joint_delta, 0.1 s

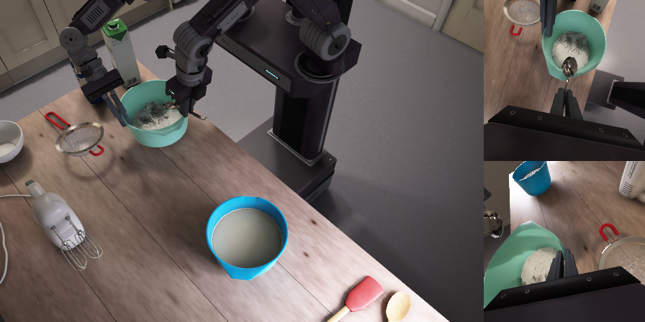R joints 10 65 55 42 74 75, 563 -109 100, 1 65 -76, 97 -17 -14, 6. L joints -10 26 92 15 58 -84, 456 61 202, 3 -22 -97, -100 -7 -1, 7. Torso joints 599. Camera 880 734 1041, -40 -43 -81, -73 68 0

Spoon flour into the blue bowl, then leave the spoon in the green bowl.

R500502496500504501494 L424540469487488530493
